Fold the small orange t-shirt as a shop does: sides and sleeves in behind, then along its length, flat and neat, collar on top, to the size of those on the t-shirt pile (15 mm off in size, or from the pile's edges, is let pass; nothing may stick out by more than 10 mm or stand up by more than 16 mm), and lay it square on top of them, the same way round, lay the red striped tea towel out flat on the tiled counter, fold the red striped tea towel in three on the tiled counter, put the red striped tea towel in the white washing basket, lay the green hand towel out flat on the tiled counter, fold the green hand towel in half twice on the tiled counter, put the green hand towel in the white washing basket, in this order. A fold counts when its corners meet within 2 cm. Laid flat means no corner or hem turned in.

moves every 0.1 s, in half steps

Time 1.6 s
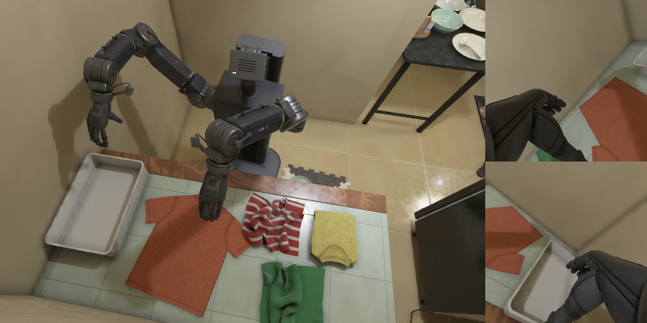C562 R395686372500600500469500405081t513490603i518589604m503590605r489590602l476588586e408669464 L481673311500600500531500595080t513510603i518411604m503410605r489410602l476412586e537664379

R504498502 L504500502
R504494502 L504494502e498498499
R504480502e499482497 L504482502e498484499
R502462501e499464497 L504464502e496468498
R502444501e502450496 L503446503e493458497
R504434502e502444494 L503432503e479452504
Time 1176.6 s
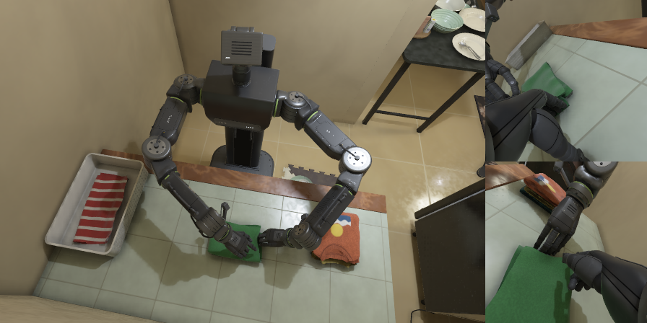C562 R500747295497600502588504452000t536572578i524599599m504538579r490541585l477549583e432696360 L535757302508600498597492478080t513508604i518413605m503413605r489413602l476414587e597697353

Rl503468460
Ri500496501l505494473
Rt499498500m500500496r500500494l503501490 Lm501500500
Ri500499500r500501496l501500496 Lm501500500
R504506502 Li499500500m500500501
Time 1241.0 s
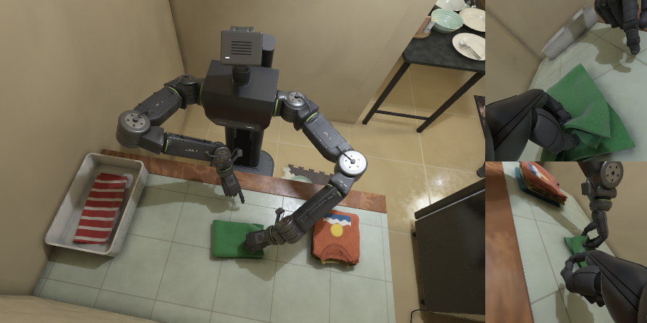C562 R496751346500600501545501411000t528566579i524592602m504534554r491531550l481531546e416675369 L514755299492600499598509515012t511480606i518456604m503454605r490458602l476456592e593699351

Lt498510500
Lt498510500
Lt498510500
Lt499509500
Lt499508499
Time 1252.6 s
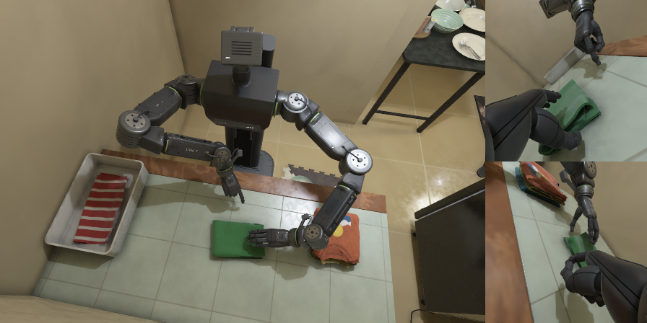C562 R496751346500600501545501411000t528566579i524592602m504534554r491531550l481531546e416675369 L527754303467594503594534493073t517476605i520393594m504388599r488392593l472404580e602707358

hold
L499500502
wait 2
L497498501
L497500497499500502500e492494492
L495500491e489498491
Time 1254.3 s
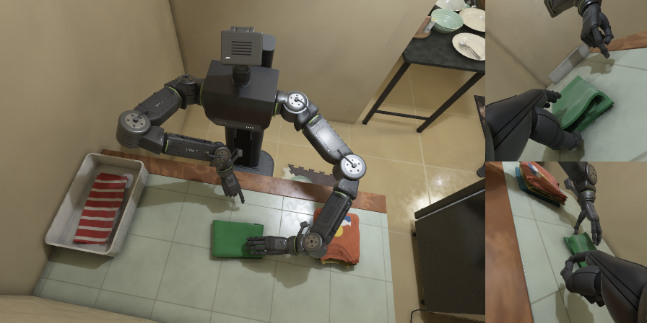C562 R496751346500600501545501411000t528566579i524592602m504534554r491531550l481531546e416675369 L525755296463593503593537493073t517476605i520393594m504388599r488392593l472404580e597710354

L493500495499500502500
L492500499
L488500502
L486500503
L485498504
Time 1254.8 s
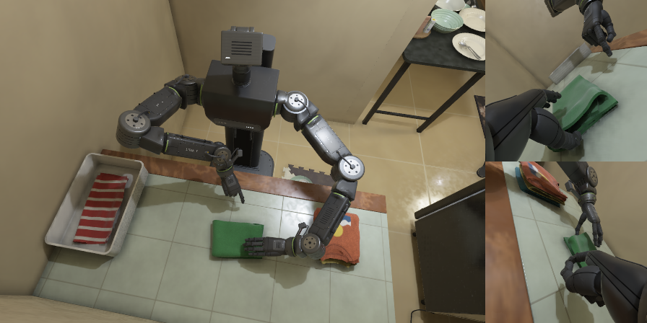C562 R496751346500600501545501411000t528566579i524592602m504534554r491531550l481531546e416675369 L523755296463593503592537493073t517476605i520393594m504388599r488392593l472404580e596711353

L484498506
L484498506
L484498506
L485498504
L485498504
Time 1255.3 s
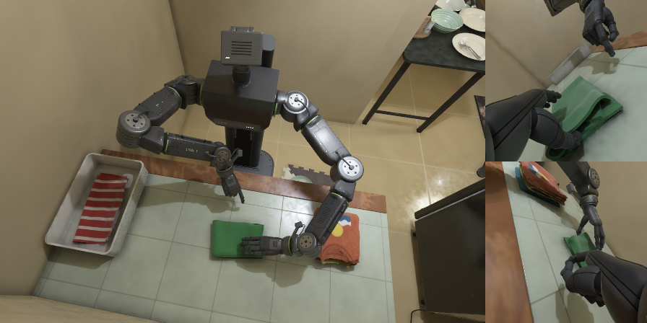C562 R496751346500600501545501411000t528566579i524592602m504534554r491531550l481531546e416675369 L520755296463593503592537493073t517476605i520393594m504388599r488392593l472404580e595711353

L485498504
L484496506
L486494507
L487490505
L489488504
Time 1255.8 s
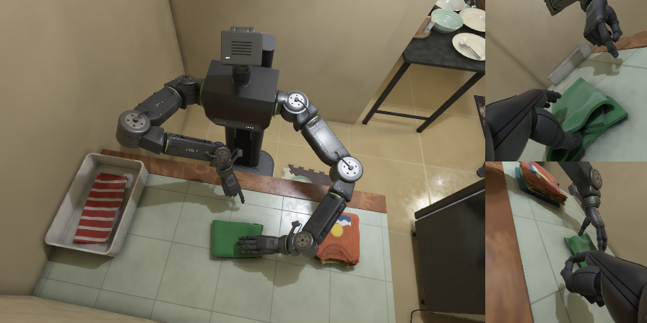C562 R496751346500600501545501411000t528566579i524592602m504534554r491531550l481531546e416675369 L517754297463593503592537493073t517476605i520393594m504388599r488392593l472404580e594711352

L492490503
L496494505
hold
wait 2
L499496502
L499494502
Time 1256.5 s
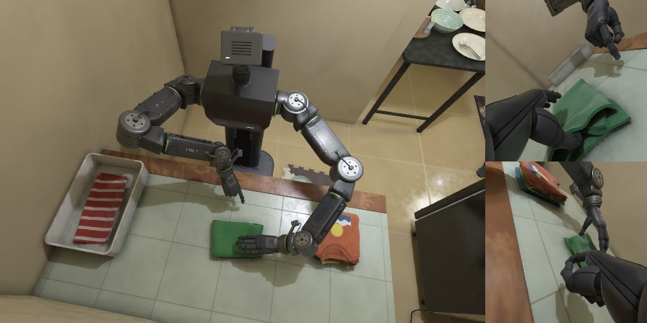C562 R496751346500600501545501411000t528566579i524592602m504534554r491531550l481531546e416675369 L516753297463593503592537493073t517476605i520393594m504388599r488392593l472404580e594711352

L501490503
L500490504
L500490504
L500490504
L501488503
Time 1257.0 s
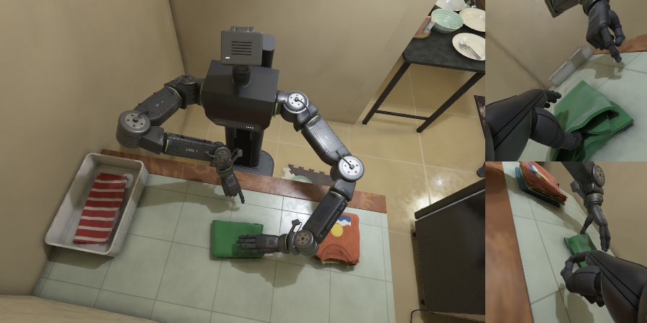C562 R496751346500600501545501411000t528566579i524592602m504534554r491531550l481531546e416675369 L517752297463593503592537493073t517476605i520393594m504388599r488392593l472404580e595710353

L501488503
L501490503
L501492503
L499494502500498500500
hold
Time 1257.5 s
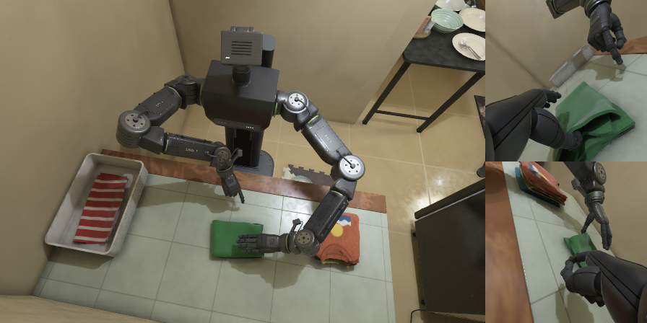C562 R496751346500600501545501411000t528566579i524592602m504534554r491531550l481531546e416675369 L517750297463593503592537493073t517476605i520393594m504388599r488392593l472404580e595709353

hold
L498498504
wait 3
L502498501
L506498501
L509498499
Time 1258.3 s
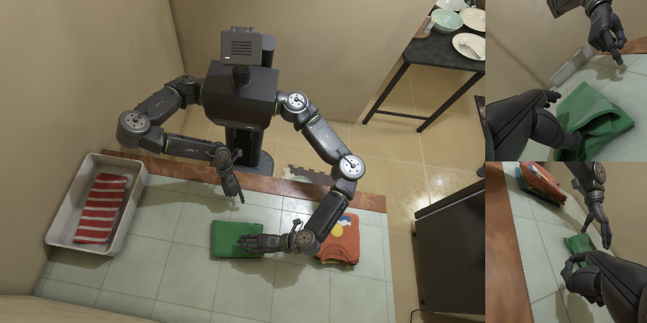C562 R496751346500600501545501411000t528566579i524592602m504534554r491531550l481531546e416675369 L518750297463593503592537494073t517476605i520393594m504388599r488392593l472404580e596709353

L511498500
L511498500500502500500
L513498501
L513498501
L514500502
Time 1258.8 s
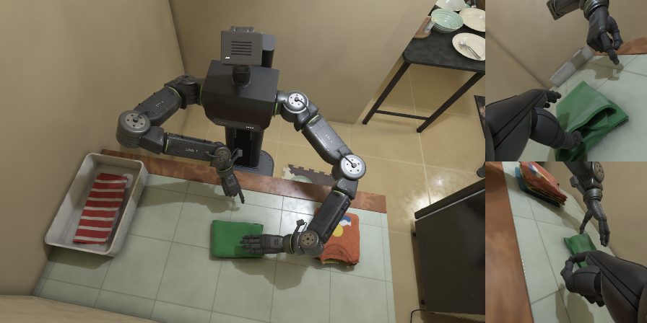C562 R496751346500600501545501411000t528566579i524592602m504534554r491531550l481531546e416675369 L520750297463593503592538493073t517476605i520393594m504388599r488392593l472404580e596709354

L515500500
L515502500
L514504502e502498501
L512506503e502496501
L509506504
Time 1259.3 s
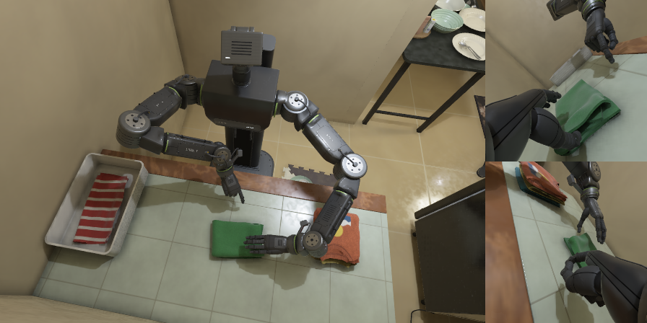C562 R496751346500600501545501411000t528566579i524592602m504534554r491531550l481531546e416675369 L524751297462593503592538493073t517476605i520393594m504388599r488392593l472404580e598709354

L504508506
L499508506
L499510506
L498510506
L498510506
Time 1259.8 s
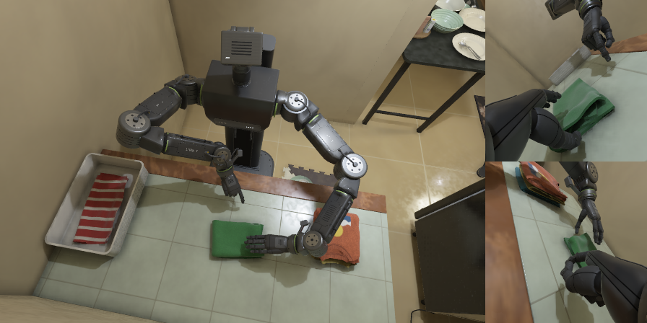C562 R496751346500600501545501411000t528566579i524592602m504534554r491531550l481531546e416675369 L524753297463593503592538493073t517476605i520393594m504388599r488392593l472404580e598710355

L498506506
hold
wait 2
L497498503499500502500
L494500504
L494500504
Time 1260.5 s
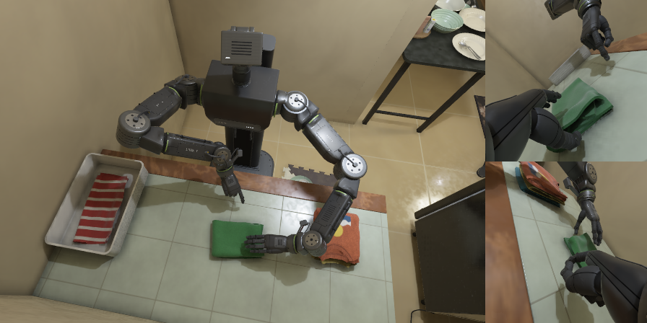C562 R496751346500600501545501411000t528566579i524592602m504534554r491531550l481531546e416675369 L524754298462592503592538493073t517476605i520393594m504388599r488392593l472404580e598711355

L492500503499500502500
L491500505500500504500
L489500504
L489500504500500504500
L489500504500500504500e497518503
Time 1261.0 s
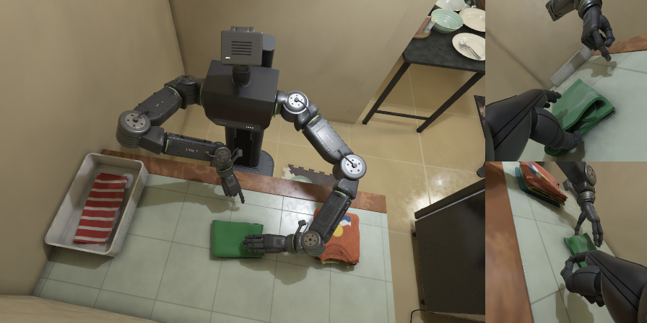C562 R496751346500600501545501411000t528566579i524592602m504534554r491531550l481531546e416675369 L522754298460591503591540493073t517476605i520393594m504388599r488392593l472404580e598712355

L489500504499500506500
L489498504
L489498504500500504500
L489496504500500504500
L489498504500500504500
